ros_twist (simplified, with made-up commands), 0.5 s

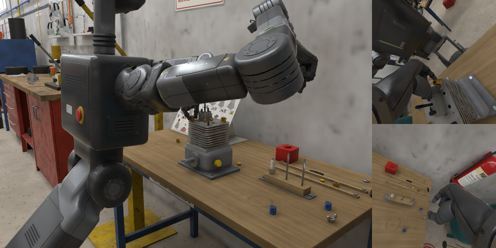R 412 -377 1113, 0 0 -100, 97 -26 0, 15, tips 15 26 124, 15 68 125, 6 43 74, -10 41 66, -21 40 59. L 370 34 970, -2 -25 -97, 100 -2 -1, 6, tips 15 -32 124, 16 -61 126, 7 -45 62, -10 -42 56, -22 -42 51. Base. Camera -352 -892 1233, 58 78 -24, 80 -60 -1

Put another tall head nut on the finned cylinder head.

right_twist: {linear: {x: 0.000, y: 0.000, z: 0.000}, angular: {x: 0.00, y: 0.00, z: 0.00}}
right_gripper: {position: 0.015}
right_thumb: {thumb_x: 0.000, thumb_y: 0.000, thumb_z: 0.000}
right_index: {index_x: 0.000, index_y: 0.000, index_z: 0.000}
right_middle: {middle_x: 0.000, middle_y: 0.000, middle_z: 0.000}
right_ring: {ring_x: 0.000, ring_y: 0.000, ring_z: 0.000}
right_little: {little_x: 0.000, little_y: 0.000, little_z: 0.000}
left_twist: {linear: {x: 0.000, y: -0.001, z: 0.002}, angular: {x: 0.00, y: -0.01, z: 0.09}}
left_gripper: {position: 0.009}
left_thumb: {thumb_x: 0.001, thumb_y: 0.014, thumb_z: -0.001}
left_index: {index_x: -0.003, index_y: -0.017, index_z: 0.001}
left_middle: {middle_x: 0.000, middle_y: 0.002, middle_z: 0.014}
left_ring: {ring_x: 0.001, ring_y: 0.003, ring_z: 0.011}
left_little: {little_x: -0.001, little_y: 0.002, little_z: 0.009}
cmd_vel: {linear: {x: 0.000, y: 0.000}, angular: {z: 0.000}}
